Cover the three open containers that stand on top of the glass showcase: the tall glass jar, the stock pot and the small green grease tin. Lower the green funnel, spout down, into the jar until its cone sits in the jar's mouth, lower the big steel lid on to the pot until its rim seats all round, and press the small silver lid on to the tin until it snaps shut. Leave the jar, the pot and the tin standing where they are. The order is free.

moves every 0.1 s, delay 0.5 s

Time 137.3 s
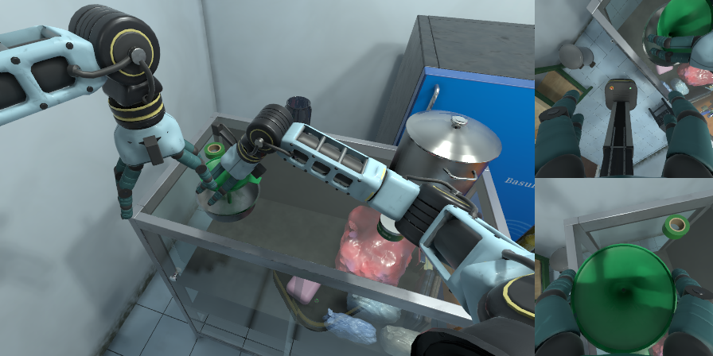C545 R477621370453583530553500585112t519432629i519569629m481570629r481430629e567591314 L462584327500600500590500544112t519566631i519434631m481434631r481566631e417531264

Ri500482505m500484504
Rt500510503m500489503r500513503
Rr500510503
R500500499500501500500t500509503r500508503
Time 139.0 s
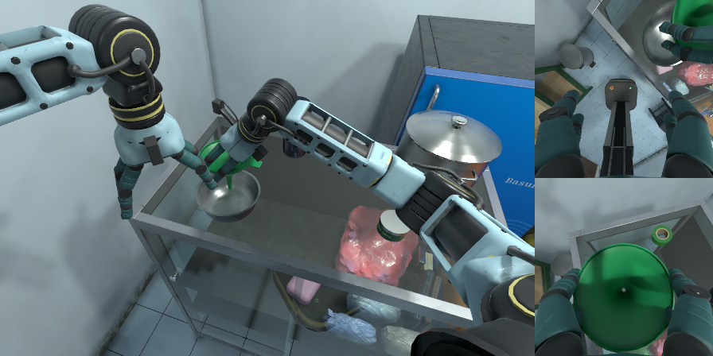C545 R479603372455582534561500579112t519436631i519564631m481560632r481439632e566585318 L462584326500600500590500544112t519566631i519434631m481434631r481566631e417531264

R526450528501516500500
R530456533501516500500
R535466538501516501500
R538475541501516501500i500483504m500493502r500507502
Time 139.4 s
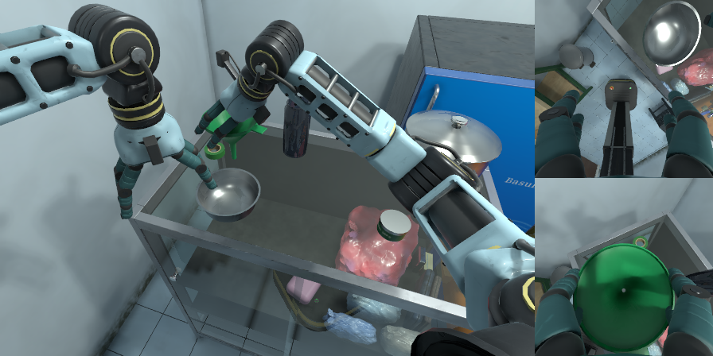C545 R484582377461582542574501567112t519436631i519564631m481560632r481440632e562576322 L462584326500600500590500544112t519566631i519434631m481434631r481566631e417531264

R540486544501516500500e498486502
R541495545501516500500
R541505546502515500500
R540513545502516500500
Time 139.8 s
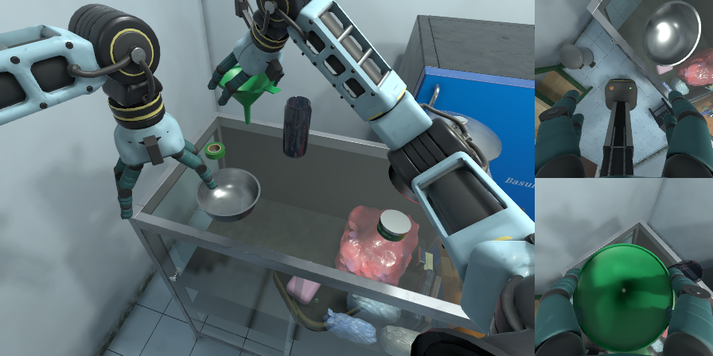C545 R494567389469582548585501552112t519436631i519564631m481560632r481440632e561567325 L462584326500600500590500544112t519566631i519434631m481434631r481566631e417531264

R538519543502515500500
R535523538502514500500
R528525530502511499500
R520523520502507499500
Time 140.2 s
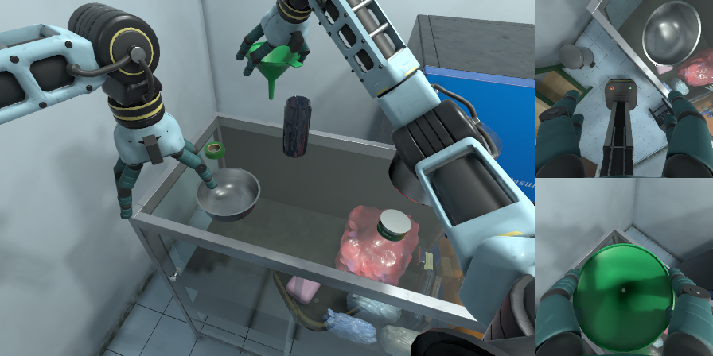C545 R510564407479582553594502534112t519436631i519564631m481560632r481440632e560561326 L462584326500600500590500544112t519566631i519434631m481434631r481566631e417531264

R510516510
R504508503
hold
hold
